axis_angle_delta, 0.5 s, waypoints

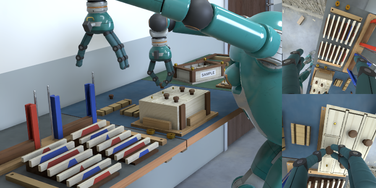R 422 -74 149, -2 1 -100, -91 42 3, 11, tips 0 -16 145, 12 12 147, -12 12 146. L 620 364 328, -1 0 -100, 91 -41 -1, 126, tips 0 75 145, 12 -74 147, -12 -74 147. Base. Camera 517 1694 598, -1 -96 -27, -100 2 -5

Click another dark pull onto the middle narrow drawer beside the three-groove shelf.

right position: -0.2 0.5 -0.3; rotation: 0.76 0.65 -0.03 0.3; gripper: 0.0; thumb: 0.0 1.7 -0.7; index: 0.0 -1.4 -0.5; middle: 0.0 -1.2 -0.5
left position: 0.0 0.0 0.0
